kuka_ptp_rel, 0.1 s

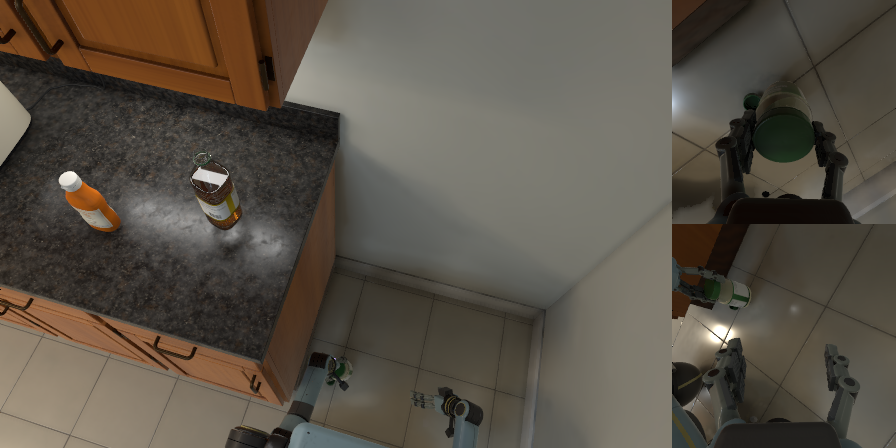R joints 19 9 93 42 -70 -34, 493 -184 232, 27 50 -82, 51 -80 -32, 94. L joints 30 -6 66 6 -57 51, 514 142 114, 20 -20 -96, 78 -56 28, 69. Torso joints 21. Camera 122 27 2039, 45 13 -88, 28 -96 0

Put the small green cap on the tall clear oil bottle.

L: PTP_REL {A1 0.08, A2 0.02, A3 -0.04, A4 0.00, A5 0.02, A6 0.78}
L: GRIP(58.5)
